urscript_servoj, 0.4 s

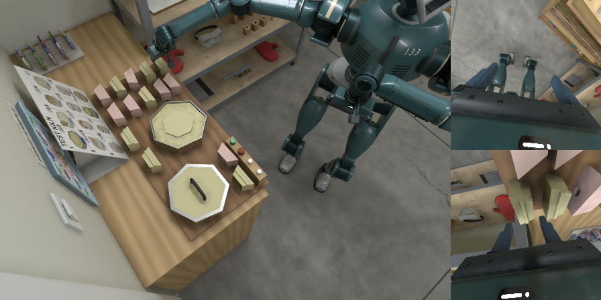R joints 90 81 -111 48 -106 69 84, 308 -810 907, -17 -46 -87, 94 -34 -1, 55. L joints 107 12 -87 103 -73 92 -88, 352 -28 1073, 0 0 -100, 0 -100 0, 110. Torso joints 399. Base. Camera 993 -95 1872, -40 -22 -89, -50 86 2
servoj([1.5633, 1.4106, -1.9422, 0.8343, -1.8445, 1.2061, 1.4736]) # right
rq_move(129) # right
servoj([1.8599, 0.2040, -1.5178, 1.8028, -1.2705, 1.6120, -1.5285]) # left
rq_move(0) # left
set_torso([0.399])
set_base([0.000, 0.000, 0.0000])

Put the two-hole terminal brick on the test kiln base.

servoj([1.5770, 1.3555, -2.0444, 0.7539, -1.7770, 1.1693, 1.4991]) # right
servoj([1.8586, 0.2034, -1.5187, 1.8019, -1.2707, 1.6117, -1.5292]) # left
